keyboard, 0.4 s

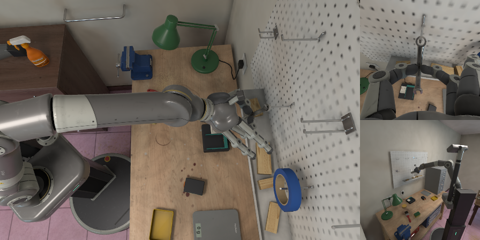R 194 708 265, 82 57 11, 15 -2 -99, 5, tips 0 -17 158, 30 116 164, 0 12 159, -30 116 163. Camera 1281, -3 94 34, 100 4 0

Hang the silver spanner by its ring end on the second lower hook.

> d25 f8 w3 i2 l13 x5 thumb 0 2 0 index 0 -1 2 middle 0 -4 -2 ring 0 -3 2
